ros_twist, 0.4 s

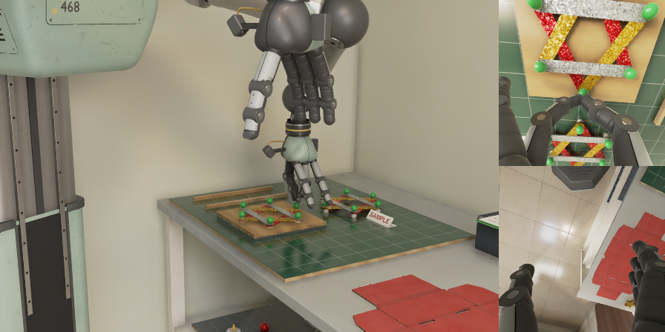R 514 -19 357, 0 0 -100, 0 100 0, 126, tips 0 -75 145, 23 74 147, 0 74 147, -23 74 147. L 188 537 68, 0 0 -100, -91 42 0, 0, tips 0 7 145, 23 -93 137, 0 -6 147, -23 -97 134. Base. Camera 947 -688 487, -58 78 -24, 81 59 0

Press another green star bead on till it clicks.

right_twist: {linear: {x: -0.001, y: -0.001, z: 0.000}, angular: {x: 0.00, y: 0.00, z: 0.00}}
right_gripper: {position: 0.126}
right_thumb: {thumb_x: 0.000, thumb_y: 0.000, thumb_z: 0.000}
right_index: {index_x: 0.000, index_y: 0.000, index_z: 0.000}
right_middle: {middle_x: 0.000, middle_y: 0.000, middle_z: 0.000}
right_ring: {ring_x: 0.000, ring_y: 0.000, ring_z: 0.000}
left_twist: {linear: {x: -0.001, y: 0.000, z: 0.003}, angular: {x: 0.00, y: 0.00, z: 0.00}}
left_gripper: {position: 0.001}
left_thumb: {thumb_x: 0.000, thumb_y: -0.010, thumb_z: -0.005}
left_index: {index_x: 0.000, index_y: 0.006, index_z: 0.004}
left_middle: {middle_x: 0.000, middle_y: 0.015, middle_z: -0.008}
left_ring: {ring_x: 0.000, ring_y: 0.007, ring_z: 0.005}
cmd_vel: {linear: {x: 0.000, y: 0.000}, angular: {z: 0.000}}
